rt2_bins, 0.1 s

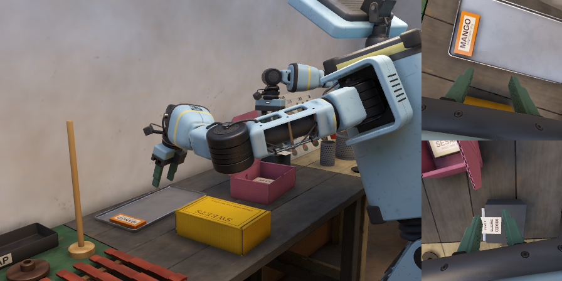R 558 -239 181, -4 13 -99, 100 7 -3, 33. L 581 369 137, 34 1 -94, 5 -100 0, 58. Base. Camera -307 1321 572, 58 -78 -24, -81 -59 -2

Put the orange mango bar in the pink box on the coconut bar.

0 128 128 128 128 128 128 179 144 145 129 128 128 128 119 128 128 128
